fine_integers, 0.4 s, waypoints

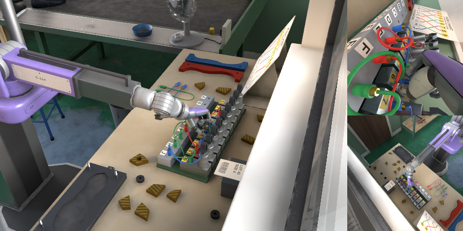R 844 113 65, 56 -9 -83, 23 97 5, 0, tips 12 35 122, 17 57 121, 7 33 70, -8 29 64, -17 31 57. Base. Camera 1186 -884 962, -34 72 -61, 92 40 -4
84351,11299,6547,3113,25262,-253,0,1155,3515,12198,1654,5685,12120,716,3256,7031,-795,2900,6415,-1736,3087,5684,0,0,0

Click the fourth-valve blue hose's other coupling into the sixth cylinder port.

84300,11272,6751,3113,25284,-275,0,1538,3104,12178,1628,6274,12224,615,3551,8597,-791,2898,7349,-1736,3187,6584,56,8,-1
